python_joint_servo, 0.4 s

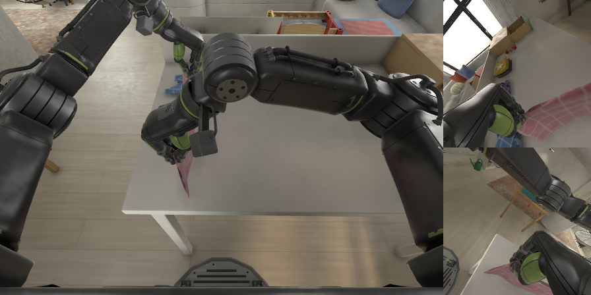R joints 82 16 -73 116 81 -71 14, 326 98 1027, 0 1 -100, 10 100 1, 0, tips 15 36 123, 21 46 124, 4 44 124, -13 47 122, -28 49 109. L joints 81 18 -57 53 91 -83 -46, 612 80 1026, 0 0 -100, -22 98 0, 0, tips 17 -35 123, 21 -48 125, 4 -43 123, -13 -47 122, -28 -49 109. Torso joints 417. Base. Head 0 54. Camera 97 1 1376, 59 0 -81, 0 -100 0
right.servo_j([1.431, 0.282, -1.268, 2.020, 1.406, -1.232, 0.246])
right.gripper.move(0.000)
right.move_thumb(0.015, 0.036, 0.123)
right.move_index(0.021, 0.046, 0.124)
right.move_middle(0.004, 0.044, 0.124)
right.move_ring(-0.013, 0.047, 0.122)
right.move_little(-0.028, 0.049, 0.109)
left.servo_j([1.421, 0.317, -0.996, 0.931, 1.592, -1.445, -0.810])
left.gripper.move(0.000)
left.move_thumb(0.017, -0.035, 0.123)
left.move_index(0.021, -0.048, 0.125)
left.move_middle(0.004, -0.043, 0.123)
left.move_ring(-0.013, -0.047, 0.122)
left.move_little(-0.028, -0.049, 0.109)
torso.move(0.417)
base.move(0.000, 0.000, 0.000)
head.move(-0.001, 0.942)

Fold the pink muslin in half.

right.servo_j([1.461, 0.254, -1.248, 1.998, 1.431, -1.250, 0.259])
right.move_thumb(0.021, 0.074, 0.101)
right.move_index(0.018, 0.023, 0.112)
right.move_middle(0.006, 0.034, 0.118)
right.move_ring(-0.013, 0.048, 0.122)
left.servo_j([1.443, 0.331, -0.983, 0.925, 1.600, -1.478, -0.815])
left.move_thumb(0.021, -0.074, 0.101)
left.move_index(0.018, -0.023, 0.111)
left.move_middle(0.005, -0.034, 0.118)
